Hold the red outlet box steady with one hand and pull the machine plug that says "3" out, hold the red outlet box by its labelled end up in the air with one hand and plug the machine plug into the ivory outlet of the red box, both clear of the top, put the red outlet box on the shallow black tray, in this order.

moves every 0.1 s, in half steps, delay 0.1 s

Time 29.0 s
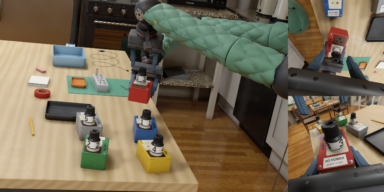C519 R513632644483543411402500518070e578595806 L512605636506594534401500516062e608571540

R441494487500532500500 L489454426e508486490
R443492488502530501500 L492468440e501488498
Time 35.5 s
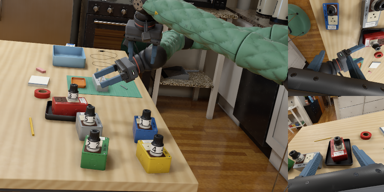C519 R475625640414544474471500596088e562602774 L509596619506594534401500516062e612566534

hold
hold
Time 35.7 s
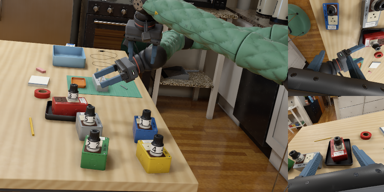C519 R475625640414544474471500596088e562602774 L509596619506594534401500516062e612566534

done
